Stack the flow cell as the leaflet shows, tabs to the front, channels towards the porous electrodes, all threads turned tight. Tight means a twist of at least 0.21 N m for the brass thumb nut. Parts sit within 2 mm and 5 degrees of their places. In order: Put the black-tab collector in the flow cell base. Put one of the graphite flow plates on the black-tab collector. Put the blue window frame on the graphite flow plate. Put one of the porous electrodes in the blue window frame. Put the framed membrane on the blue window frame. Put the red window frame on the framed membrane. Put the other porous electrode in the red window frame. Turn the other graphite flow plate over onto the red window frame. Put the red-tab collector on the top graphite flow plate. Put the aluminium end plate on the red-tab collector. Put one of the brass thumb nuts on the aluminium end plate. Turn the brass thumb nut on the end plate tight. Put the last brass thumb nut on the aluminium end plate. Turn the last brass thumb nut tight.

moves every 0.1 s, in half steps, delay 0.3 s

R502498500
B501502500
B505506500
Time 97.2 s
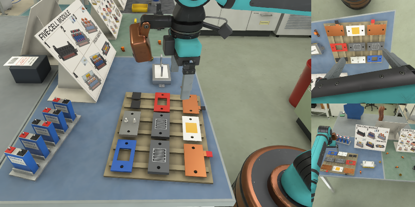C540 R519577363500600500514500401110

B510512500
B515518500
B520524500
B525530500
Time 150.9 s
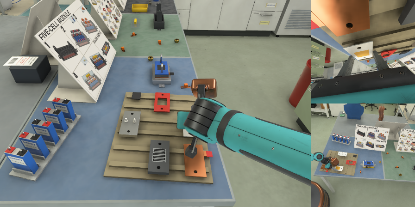C540 R534621377503572569400500505057

R465472620500496500500
R467466618502496500500
R472460617
R474454615502496500500
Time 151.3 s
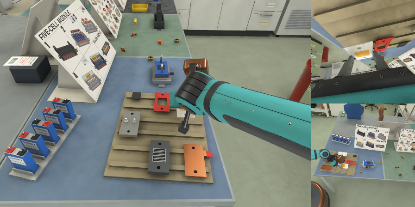C540 R528616394502573568400500503057

R476448614
R478444614504496501500
R478444614
R476452616504498501500
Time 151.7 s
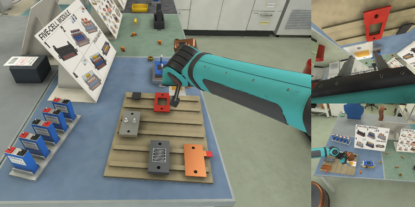C540 R523609415501573568400501501057

R476462617504498501500
R470484616502496500500
R468502612502496500500
R472522594
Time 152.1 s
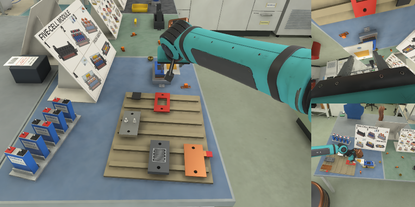C540 R519601433500573569400500500057

R478534573502498500500
R486538542
R494534519
R499524504
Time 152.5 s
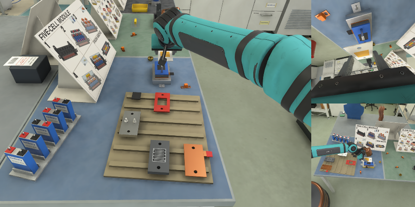C540 R512602455499572569400500498057

hold
hold
hold
hold
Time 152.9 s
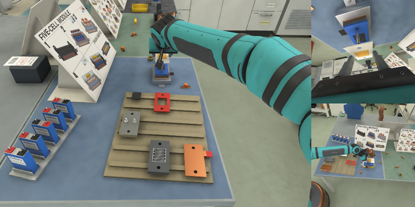C540 R511608459498572570400500497057

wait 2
R502498498
R502502498
R502506498
R502508498
R500508498
R502510498
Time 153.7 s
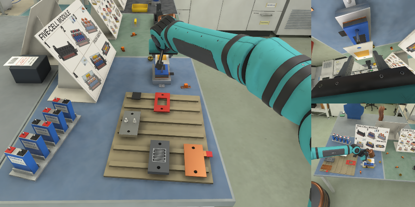C540 R511609459498572569400500497057

R502510498
R502510498
R502510498
R500510498
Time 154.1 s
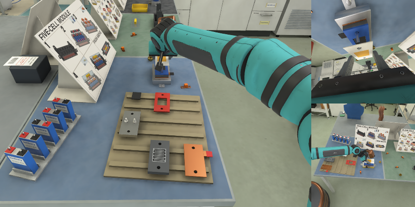C540 R511611459498572570400500497057

R502510498
R502508498
R502508498
R502510498
